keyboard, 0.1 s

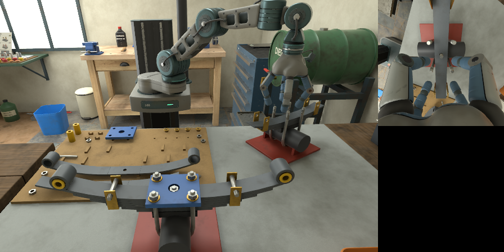R 313 297 730, 1 100 0, -29 1 -96, 73, tips 0 -46 157, 46 0 158, 0 46 157, -46 0 158. Base. Camera 487, -1 46 89, 100 2 0

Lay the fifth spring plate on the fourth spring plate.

> s1 x1
